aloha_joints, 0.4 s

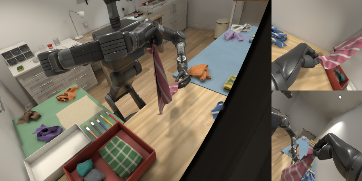R joints 126 49 -108 78 2 76 108, 424 -142 1352, -10 62 -78, -12 77 63, 0, tips 16 40 124, 21 55 126, 4 55 126, -13 49 122, -28 51 110. L joints 26 56 -57 117 134 -1 3, 402 58 1004, -3 -99 -14, -100 3 1, 0, tips 15 -42 125, 20 -53 126, 4 -50 125, -12 -47 121, -28 -49 110. Torso joints 356. Base. Camera 845 -559 1619, -63 44 -64, 67 72 -17
[0.459, 0.971, -0.988, 2.037, 2.336, -0.025, 0.044, 0.00, 0.015, -0.042, 0.125, 0.020, -0.053, 0.126, 0.004, -0.050, 0.125, -0.012, -0.047, 0.121, -0.028, -0.049, 0.110, 2.192, 0.862, -1.893, 1.366, 0.028, 1.323, 1.888, 0.00, 0.016, 0.040, 0.124, 0.021, 0.055, 0.126, 0.004, 0.055, 0.126, -0.013, 0.049, 0.122, -0.028, 0.051, 0.110, 0.356, 0.000, 0.000, 0.000]

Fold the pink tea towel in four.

[0.639, 1.131, -1.084, 2.106, 2.316, -0.007, 0.053, 0.00, 0.017, -0.064, 0.115, 0.020, -0.039, 0.120, 0.005, -0.044, 0.123, -0.012, -0.047, 0.121, -0.028, -0.049, 0.110, 2.205, 0.984, -1.939, 1.490, -0.055, 1.228, 1.890, 0.00, 0.017, 0.054, 0.119, 0.020, 0.045, 0.122, 0.004, 0.050, 0.123, -0.013, 0.049, 0.122, -0.028, 0.051, 0.110, 0.356, 0.000, 0.000, 0.000]
